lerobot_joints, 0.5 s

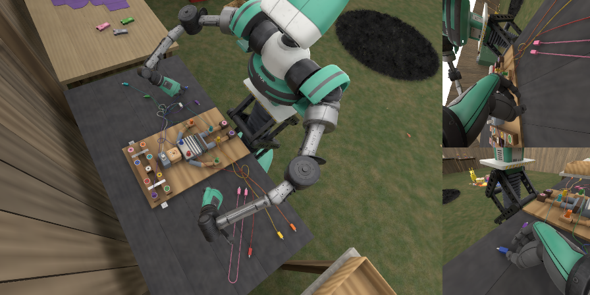R joints 63 60 -82 79 114 -104 -83, 313 -339 26, -56 -24 -79, -40 91 0, 8, tips 22 31 125, 21 63 125, 4 45 116, -9 33 67, -20 34 60. L joints 82 40 -92 50 128 -97 -159, 520 256 66, 17 -41 -90, 92 39 0, 9, tips 21 -30 124, 21 -63 125, 5 -44 116, -9 -33 67, -20 -34 60. Torso joints 281. Base. Camera 671 409 928, -34 -33 -88, -83 55 12
{"right_j1.pos": 62.7, "right_j2.pos": 60.3, "right_j3.pos": -81.6, "right_j4.pos": 79.4, "right_j5.pos": 113.8, "right_j6.pos": -104.0, "right_j7.pos": -83.4, "right_grip.pos": 9, "right_thumb_x.pos": 21.9, "right_thumb_y.pos": 30.6, "right_thumb_z.pos": 124.6, "right_index_x.pos": 20.8, "right_index_y.pos": 63.3, "right_index_z.pos": 125.2, "right_middle_x.pos": 4.5, "right_middle_y.pos": 44.6, "right_middle_z.pos": 116.2, "right_ring_x.pos": -9.1, "right_ring_y.pos": 32.6, "right_ring_z.pos": 66.9, "right_little_x.pos": -19.7, "right_little_y.pos": 34.0, "right_little_z.pos": 60.2, "left_j1.pos": 81.5, "left_j2.pos": 40.3, "left_j3.pos": -91.9, "left_j4.pos": 49.7, "left_j5.pos": 127.8, "left_j6.pos": -97.2, "left_j7.pos": -159.0, "left_grip.pos": 9, "left_thumb_x.pos": 21.5, "left_thumb_y.pos": -30.0, "left_thumb_z.pos": 124.5, "left_index_x.pos": 21.0, "left_index_y.pos": -63.4, "left_index_z.pos": 125.0, "left_middle_x.pos": 4.5, "left_middle_y.pos": -44.3, "left_middle_z.pos": 115.9, "left_ring_x.pos": -8.9, "left_ring_y.pos": -32.9, "left_ring_z.pos": 66.8, "left_little_x.pos": -19.7, "left_little_y.pos": -34.5, "left_little_z.pos": 60.2, "t1.pos": 280.7, "forward.pos": 0.0, "left.pos": 0.0, "turn_left.pos": 0.0}

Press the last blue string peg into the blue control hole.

{"right_j1.pos": 59.4, "right_j2.pos": 61.5, "right_j3.pos": -82.3, "right_j4.pos": 79.5, "right_j5.pos": 112.4, "right_j6.pos": -101.0, "right_j7.pos": -86.2, "right_grip.pos": 9, "right_thumb_x.pos": 21.7, "right_thumb_y.pos": 30.4, "right_thumb_z.pos": 124.4, "right_index_x.pos": 20.8, "right_index_y.pos": 63.4, "right_index_z.pos": 125.2, "right_middle_x.pos": 4.5, "right_middle_y.pos": 45.0, "right_middle_z.pos": 116.6, "right_ring_x.pos": -9.4, "right_ring_y.pos": 32.5, "right_ring_z.pos": 66.8, "right_little_x.pos": -19.1, "right_little_y.pos": 34.2, "right_little_z.pos": 60.2, "left_j1.pos": 81.5, "left_j2.pos": 40.3, "left_j3.pos": -91.9, "left_j4.pos": 49.7, "left_j5.pos": 127.8, "left_j6.pos": -97.2, "left_j7.pos": -159.0, "left_grip.pos": 10, "left_thumb_x.pos": 21.8, "left_thumb_y.pos": -29.6, "left_thumb_z.pos": 124.4, "left_index_x.pos": 21.0, "left_index_y.pos": -63.5, "left_index_z.pos": 125.0, "left_middle_x.pos": 4.5, "left_middle_y.pos": -44.4, "left_middle_z.pos": 115.9, "left_ring_x.pos": -8.8, "left_ring_y.pos": -32.9, "left_ring_z.pos": 67.5, "left_little_x.pos": -19.1, "left_little_y.pos": -34.5, "left_little_z.pos": 60.2, "t1.pos": 280.7, "forward.pos": 0.0, "left.pos": 0.0, "turn_left.pos": 0.0}
